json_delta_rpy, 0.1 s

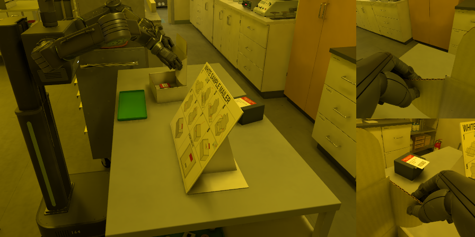R 595 -90 174, 50 27 -82, 48 -88 0, 0, tips 13 38 104, 19 48 106, 5 46 104, -9 36 47, -18 35 43. L 604 166 175, 47 -32 -82, -55 -84 1, 0, tips 6 -39 101, 20 -42 104, 5 -49 106, -9 -36 47, -18 -35 43. Base. Camera 404 -1365 621, 12 86 -49, 99 -15 -2

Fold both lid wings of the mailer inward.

{"right": {"position": {"x": 0.1, "y": 7.0, "z": 0.0}, "rotation": {"roll": 0.4, "pitch": 0.1, "yaw": -0.7}, "thumb": {"thumb_x": 0.3, "thumb_y": 1.2, "thumb_z": -1.0}, "middle": {"middle_x": 0.4, "middle_y": 1.4, "middle_z": 2.1}}, "left": {"position": {"x": -0.6, "y": -6.9, "z": -0.1}}}
